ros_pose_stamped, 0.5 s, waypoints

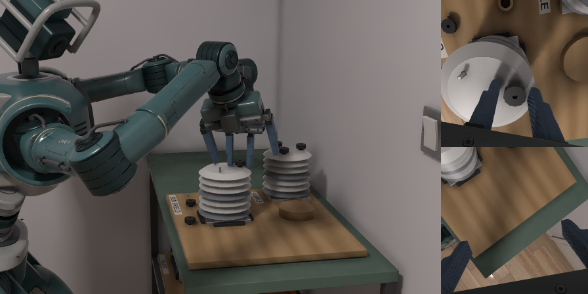R 435 -325 241, 33 22 -92, 87 -46 20, 110. L 491 -92 155, 0 0 -100, 89 -45 0, 34. Base. Camera 77 -1545 582, 24 94 -25, 97 -24 0
right_pose: {position: {x: 0.4349, y: -0.3251, z: 0.2412}, orientation: {x: -0.829, y: -0.521, z: -0.203, w: 0.008}}
right_gripper: {position: 0.1100}
left_pose: {position: {x: 0.4910, y: -0.0922, z: 0.1553}, orientation: {x: -0.852, y: -0.523, z: -0.003, w: 0.001}}
left_gripper: {position: 0.0342}
base: {forward: 0.0000, left: 0.0000, turn_left: 0.000}

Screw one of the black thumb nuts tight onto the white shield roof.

right_pose: {position: {x: 0.4350, y: -0.3253, z: 0.2409}, orientation: {x: -0.829, y: -0.521, z: -0.204, w: 0.007}}
left_pose: {position: {x: 0.4913, y: -0.0921, z: 0.1556}, orientation: {x: -0.821, y: -0.570, z: -0.001, w: 0.001}}
left_gripper: {position: 0.0108}
base: {forward: 0.0000, left: 0.0001, turn_left: 0.000}
